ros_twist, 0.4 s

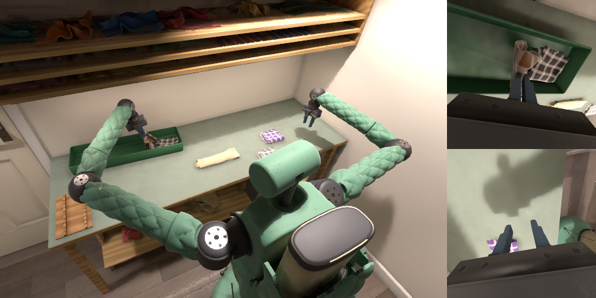R 601 -667 133, 0 0 -100, -100 -7 0, 39. L 917 307 122, -2 -25 -97, -9 -96 25, 4. Base. Camera -263 420 1045, 64 -36 -68, -45 -89 4

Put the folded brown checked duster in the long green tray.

right_twist: {linear: {x: 0.000, y: 0.000, z: 0.000}, angular: {x: 0.00, y: 0.00, z: 0.00}}
right_gripper: {position: 0.039}
left_twist: {linear: {x: 0.007, y: 0.075, z: -0.049}, angular: {x: -0.26, y: 0.03, z: 0.00}}
left_gripper: {position: 0.007}
cmd_vel: {linear: {x: 0.000, y: 0.000}, angular: {z: 0.000}}
